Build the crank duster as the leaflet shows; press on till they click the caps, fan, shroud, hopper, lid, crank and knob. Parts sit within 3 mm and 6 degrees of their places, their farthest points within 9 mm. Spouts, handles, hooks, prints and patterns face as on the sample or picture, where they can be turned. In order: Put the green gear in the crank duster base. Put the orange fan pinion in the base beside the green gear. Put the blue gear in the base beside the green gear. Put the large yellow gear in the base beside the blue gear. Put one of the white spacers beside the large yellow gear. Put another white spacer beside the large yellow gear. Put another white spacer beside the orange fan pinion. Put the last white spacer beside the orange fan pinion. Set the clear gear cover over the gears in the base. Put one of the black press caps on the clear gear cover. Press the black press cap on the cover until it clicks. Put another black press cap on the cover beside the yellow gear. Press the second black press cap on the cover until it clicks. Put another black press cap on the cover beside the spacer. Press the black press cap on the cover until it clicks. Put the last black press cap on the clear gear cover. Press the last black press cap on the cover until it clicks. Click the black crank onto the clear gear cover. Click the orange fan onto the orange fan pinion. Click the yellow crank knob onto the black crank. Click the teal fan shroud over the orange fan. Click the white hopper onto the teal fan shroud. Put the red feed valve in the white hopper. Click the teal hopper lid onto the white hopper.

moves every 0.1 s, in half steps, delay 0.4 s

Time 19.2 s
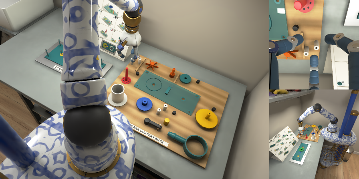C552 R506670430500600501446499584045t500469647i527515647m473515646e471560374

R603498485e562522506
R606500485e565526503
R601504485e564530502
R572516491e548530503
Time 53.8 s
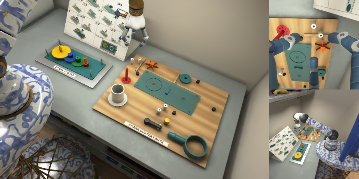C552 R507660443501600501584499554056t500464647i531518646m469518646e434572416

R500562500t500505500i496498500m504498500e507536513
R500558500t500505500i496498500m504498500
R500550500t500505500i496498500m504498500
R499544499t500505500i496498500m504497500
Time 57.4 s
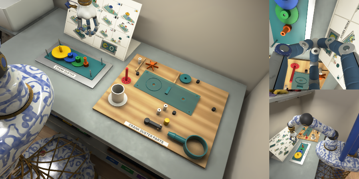C552 R450659457501600501574499567012t500489647i513508646m487508646e394558414

R402516526501492501500
R412520525e455516494
R425528521500496500500
R452536514
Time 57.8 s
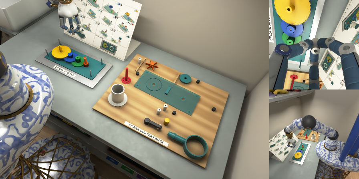C552 R428663463501600501570499572012t500489647i513508646m487508646e381558412

R480538505
R497524500
hold
hold
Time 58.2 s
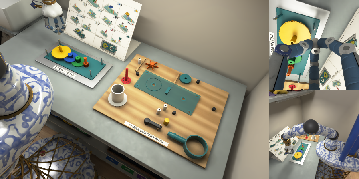C552 R410668467501600500567499574012t500489647i513508646m487508646e371561410

hold
R501500501
hold
R500502500
R499508496
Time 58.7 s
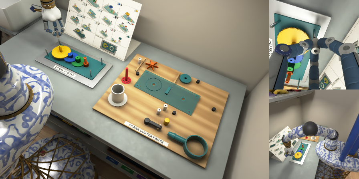C552 R408672467500600501567499574012t500489647i513508646m487508646e370563412

R499512496
R499510499
R500510500
R500510500
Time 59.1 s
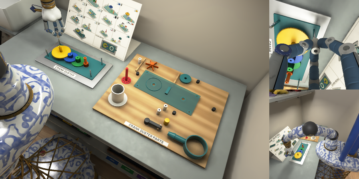C552 R408673468500600501567499574012t500489647i513508646m487508646e371564412

R500510500
R500510500i497497498
R500508500
hold
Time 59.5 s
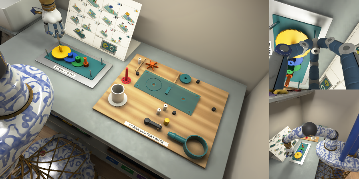C552 R408676467500600501567499574012t500489647i513508646m487508646e371565413

hold
hold
R500528500t500502499i498499499m502499499
R501554501t500501500i499500500m500499500
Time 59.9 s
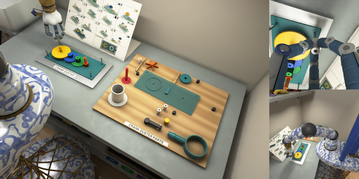C552 R408678467500600501567499574011t500489647i513507646m487508646e371566414

R501550501t500499500i501500500m499500500e500532520
R500532500t500498500i502501500m498501500
R500516500t500498500i502501500m498502500
Rt500497500i503502500m498502500
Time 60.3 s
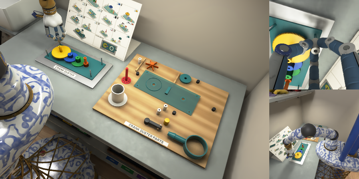C552 R408682467500600500567499574012t500489647i514507646m486508647e371567415

Rt500493500i503502500m497502500
Ri502501500m499501500
Ri500501500
R500496500
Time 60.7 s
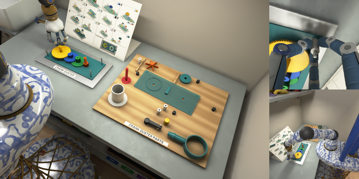C552 R408688468500600501567499574016t500487647i515508646m484509647e371572418

R500476500
R506454500
R523436495
R545426489499498501500
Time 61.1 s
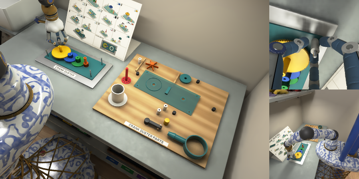C552 R408688467500600501567499574024t500480647i517510646m483510647e371572418

R567434482499496501500e530464488
R584448477500496500500
R591462473499494499500
R596472470499494499500
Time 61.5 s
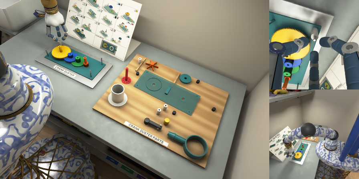C552 R412677467500600501567499574024t500480647i517510646m483510647e372566415

R598478468500494500500
R596480467500492500500e555494505
R595480468499492499500e552500505
R596480470499492499500e558500505
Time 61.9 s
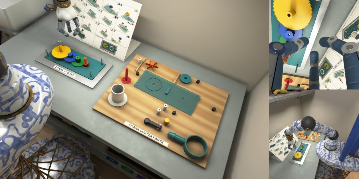C552 R431666462500600501564499577024t500480647i517510646m483510647e381559413

R596482470500492500500e559502503
R598484468500492500500e562504503
R598484471500492500500e564508502
R601486474500492500500e566514502
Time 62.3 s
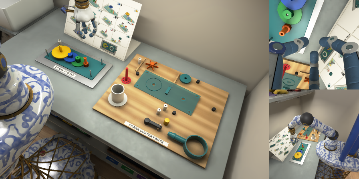C552 R452662455500600501559500581024t500480647i517510646m483510647e394557414

R601492477499492499500e568522503
R601498480500492497500e572528502
R601506483501492499500e576536501
R602514487501494499500e581544499
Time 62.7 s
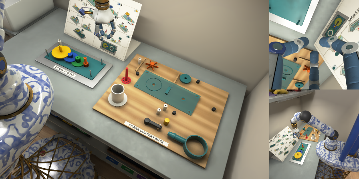C552 R475658449500600501554500584024t500480647i517510646m483510647e408558415

R596528492501494499500e579554501
R589544497
R571566501501498499500
R552580502501498499500
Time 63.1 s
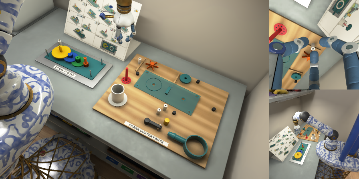C552 R497658445500600500549500587024t500480647i517510646m483510647e425565415

R527570502
R510552502
R501528501
hold
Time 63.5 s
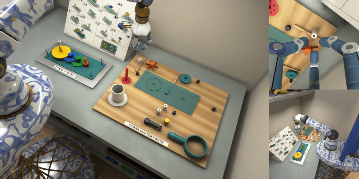C552 R515670444499600500546500589024t500480647i517510646m483510647e443579415

hold
R499500501
hold
hold
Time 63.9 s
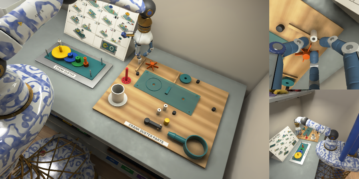C552 R518679444500600501546499589024t500480647i517510646m483510647e448587415

R500512500
R499524499
R499530499
R499530499
R500522500
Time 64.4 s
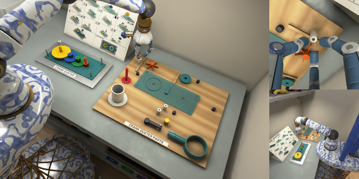C552 R518680444500600501546499589024t500480647i517510646m483510647e448587415

R500512500
R500504500
hold
hold
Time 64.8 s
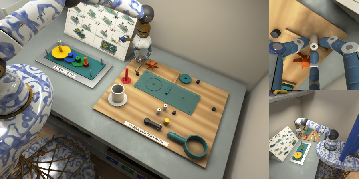C552 R517686444500600501546499589024t500480647i517510646m483510647e448590415

Rt500504500i498499500m502498500
Rt500506500i496498500m504497500
Rt500506500m504497500
Rt500506500i496498500m505498500
Rt500506500i496498500m505498500
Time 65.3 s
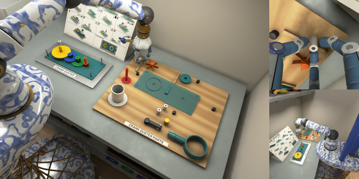C552 R518687444500600501546499589023t500480647i517510646m483510647e449591416

Rt500502499i496497500m501500499
Rt500503498i496497498m504497497
Ri496497497m505496497
Rt500504498
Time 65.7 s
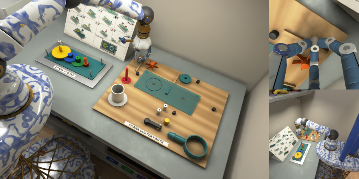C552 R518687444500600501546499589013t500487647i513508647m487508647e449591416

Rm505497498
hold
hold
R500482500
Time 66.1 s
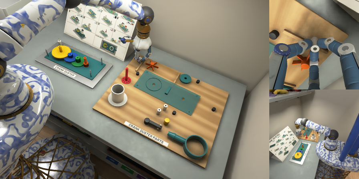C552 R518687444500600501546499589011t500488647i513507647m487507647e449591416

R497462500e489482503
R490438498
R480420497
R460416491499504499500
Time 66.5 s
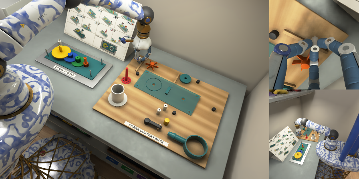C552 R518687444500600501546499589011t500488647i513507646m488507647e449591416

R441422488499508499500
R422436489499510501500
R411452489499514501500e421436499
R404466491499518501500e415444499
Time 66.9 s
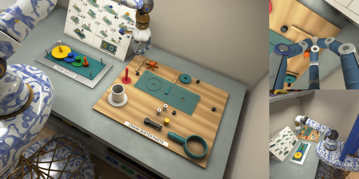C552 R514672444501600501546499589011t500488647i513507646m488507647e444583415

R398478493499518501500e418452494
R397486498499520501500e418458491
R397494500499522501500e421468491
R398500505499524501500e425474489
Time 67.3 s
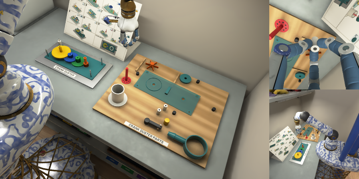C552 R497659441501600501554498584011t500488647i513507646m488507647e428566415

R395504508499524501500e425478487
R397506509499524501500e428484487
R400508509499524501500e429490485
R398510510499524501500e429492485
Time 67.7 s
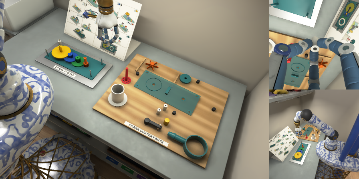C552 R474657440501600501567498574011t500488647i513507646m488507647e410556412

R399512512500522503500e432494482
R401512513500522503500
R401510513500522500500
R399510512500520500500
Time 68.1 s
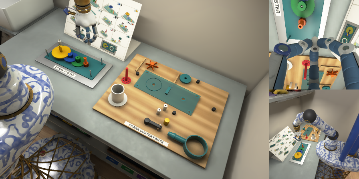C552 R451659442501600500580499561011t500488647i513507646m488507647e393551409

R399510512501520501500e437506475
R398512510500520503500
R400512509499516501500
R411518506500512500500
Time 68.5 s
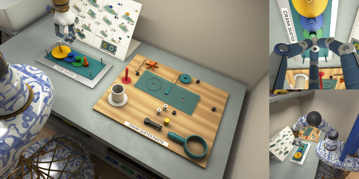C552 R429661444501600500589499546011t500488647i513507646m488507647e378551404

R425526504501508501500
R455534502501504501500i496499498m504498498
R482538501500502500500e486522514
R496524501e493516513
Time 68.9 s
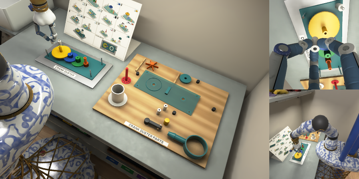C552 R406664446501600500594499534011t500488647i513507646m488507647e364552398

R500506500
hold
hold
R499504499
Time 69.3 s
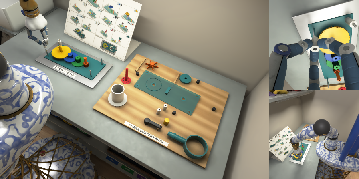C552 R397671447501600500595499531011t500488647i512508646m487507647e358556397

R497508497
R497510497
R500508500
R500508500
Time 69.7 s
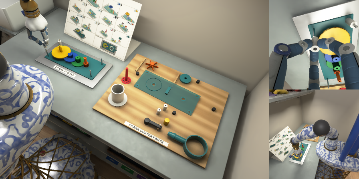C552 R397672447501600500595499531011t500488647i512508646m487507647e358556398

R500510500
R500512500
R500510500
hold
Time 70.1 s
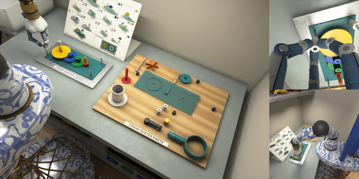C552 R397674446501600500595499531011t500488647i512508646m487507647e358557398

hold
hold
R500528500t500502499i498499499m503499499
R500554500t500501500i499500500m501500500
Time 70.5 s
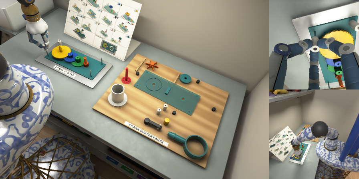C552 R397676446500600500595499531011t500488647i512508646m487507647e358558400

R500550500t500499500i501500500m499500500e500530528
R501532499t500498500i501501500m498501500e498522518
R500514497t500497500i502501500m498501500
R500504500t500497500i503502500m497501500
Rt500494500i505502500m497502500
